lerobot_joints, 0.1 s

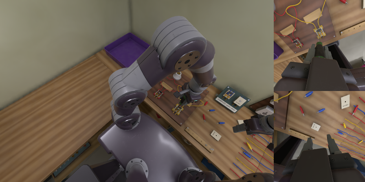R joints 9 14 22 103 0 41 -45, 422 -250 172, 1 0 -100, 59 -81 1, 52. L joints -26 8 26 110 0 37 -10, 356 45 166, 0 0 -100, -59 -81 0, 30. Torso joints 706. Base. Camera -12 46 749, 34 34 -88, 71 -70 0
{"right_j1.pos": 9.4, "right_j2.pos": 14.1, "right_j3.pos": 21.7, "right_j4.pos": 103.0, "right_j5.pos": -0.3, "right_j6.pos": 40.7, "right_j7.pos": -45.1, "right_grip.pos": 55, "left_j1.pos": -26.0, "left_j2.pos": 7.7, "left_j3.pos": 25.5, "left_j4.pos": 109.9, "left_j5.pos": 0.0, "left_j6.pos": 36.6, "left_j7.pos": -10.0, "left_grip.pos": 32, "t1.pos": 705.6, "forward.pos": 0.0, "left.pos": 0.0, "turn_left.pos": 0.0}

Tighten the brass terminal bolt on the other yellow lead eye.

{"right_j1.pos": 9.4, "right_j2.pos": 14.1, "right_j3.pos": 21.7, "right_j4.pos": 103.0, "right_j5.pos": -0.3, "right_j6.pos": 40.6, "right_j7.pos": -45.1, "right_grip.pos": 55, "left_j1.pos": -26.3, "left_j2.pos": 7.7, "left_j3.pos": 25.6, "left_j4.pos": 109.9, "left_j5.pos": -0.1, "left_j6.pos": 36.7, "left_j7.pos": 19.0, "left_grip.pos": 22, "t1.pos": 705.6, "forward.pos": 0.0, "left.pos": 0.1, "turn_left.pos": 0.0}
